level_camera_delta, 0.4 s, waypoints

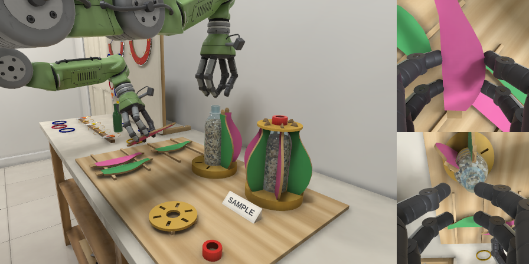R 52 81 715, -1 100 0, -80 0 -61, 24, tips 18 -20 147, 18 20 147, -18 20 147, -18 -19 146. L -172 233 791, 43 83 -37, -20 -31 -93, 38, tips 19 27 146, 18 -27 146, -18 -27 146, -18 27 146. Base. Camera 1066, 0 27 96, 100 -1 0

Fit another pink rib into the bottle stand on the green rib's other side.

R458498518508573523499t500500500i500500500m500500500r500500500 L560466512502536448485t500475491i500535485m500535485r500465485 B500500500
